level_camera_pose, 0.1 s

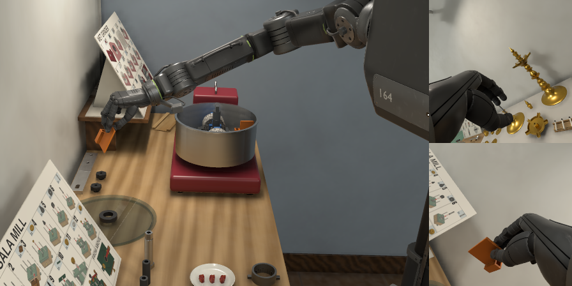R -225 499 1195, -51 85 -12, -76 -51 -40, 0, tips 13 32 105, 20 44 106, 7 44 105, -9 36 47, -18 35 43. L 136 491 420, -52 82 -24, 74 57 34, 22, tips 12 -22 104, 18 -57 106, 3 -57 106, -11 -58 102, -23 -59 92. Base. Camera 795, 2 40 91, 100 -5 0
R444625549449585488424449460000t500500500i500500500m500500500r500500500l500500500 L534623355448582476574557534022t500500500i500500500m500500500r500500500l500500500 B500500500

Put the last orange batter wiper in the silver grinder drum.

R443625559446584495419446479000t502519492i498491496m498491496r500499500 Ll499500500
